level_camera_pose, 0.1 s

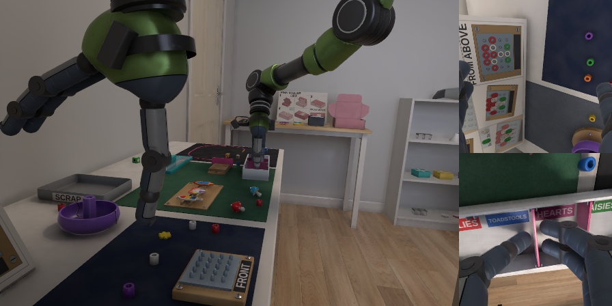R 94 205 950, 3 99 12, 12 -12 98, 9, tips 0 -13 144, 12 13 146, -12 13 146. L -133 72 291, -49 87 11, 85 50 -19, 126, tips 0 75 145, 12 -74 147, -12 -74 147. Base. Camera 233, 1 19 98, 100 -4 0
R524551488503599512512488598009t500500500i500500500m500500500 L467518323451587511585550481126t500500500i500500500m500500500 B500500500

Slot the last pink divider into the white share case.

R521546488503599512513488598012t500498501i500502501m500501500
